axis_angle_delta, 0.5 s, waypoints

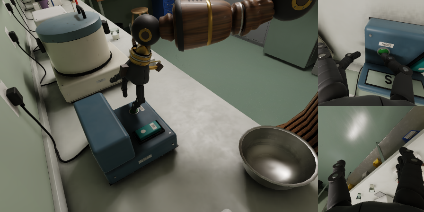R 698 -237 235, 0 0 -100, 0 100 0, 126, tips 0 -75 145, 23 74 147, 0 74 147, -23 74 147. L 772 438 99, 36 13 -93, -70 70 -17, 49, tips 0 34 145, 23 -101 131, 0 -33 146, -23 -101 131. Camera 516 884 501, 25 -71 -66, -96 -24 -11

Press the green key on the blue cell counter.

right position: 0.2 -0.2 -0.1; rotation: 0.26 0.59 -0.76 0.1
left position: 0.4 -0.4 -0.5; rotation: -0.31 0.10 -0.95 0.1; gripper: 5.1; thumb: 0.0 0.1 0.0; index: 0.0 -0.3 -0.2; middle: 0.0 -0.1 0.0; ring: 0.0 -0.3 -0.2
